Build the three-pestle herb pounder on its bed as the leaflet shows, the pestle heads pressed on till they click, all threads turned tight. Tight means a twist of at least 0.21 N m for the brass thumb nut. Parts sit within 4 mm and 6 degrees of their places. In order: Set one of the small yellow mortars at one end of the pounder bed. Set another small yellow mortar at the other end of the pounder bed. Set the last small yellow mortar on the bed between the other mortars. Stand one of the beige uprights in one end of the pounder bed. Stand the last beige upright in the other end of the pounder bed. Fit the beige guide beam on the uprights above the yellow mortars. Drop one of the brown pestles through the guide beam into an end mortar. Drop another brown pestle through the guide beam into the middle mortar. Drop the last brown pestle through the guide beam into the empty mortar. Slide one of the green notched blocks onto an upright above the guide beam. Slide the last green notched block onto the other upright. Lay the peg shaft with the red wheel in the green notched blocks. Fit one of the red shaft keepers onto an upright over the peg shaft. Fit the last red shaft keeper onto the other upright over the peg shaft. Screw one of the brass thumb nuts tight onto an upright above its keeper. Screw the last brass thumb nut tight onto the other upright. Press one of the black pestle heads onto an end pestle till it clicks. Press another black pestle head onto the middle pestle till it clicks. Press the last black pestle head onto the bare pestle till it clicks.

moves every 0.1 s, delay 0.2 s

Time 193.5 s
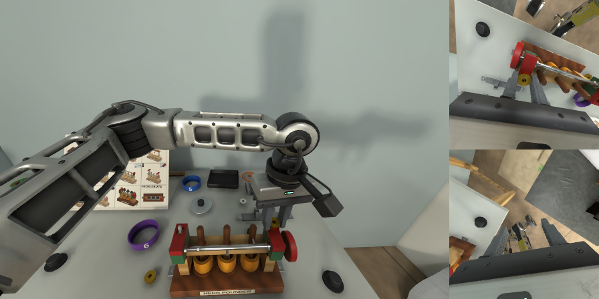C526 R605585276500600500572500431069e627536208 L528576312500600500400500494025e456523322

L500499501500554500500
L500499500500555500500
L500499500500555500500
L500499500500554500500
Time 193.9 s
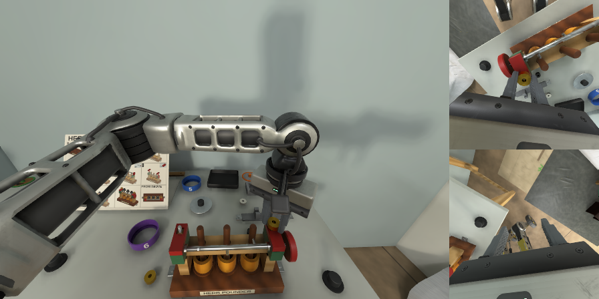C526 R605585276500600500572500431069e627536208 L528576313500600500427500568025e456526322

L500499500500554500500
L500499500500555500500
L500499500500555500500
L500499500500554500500
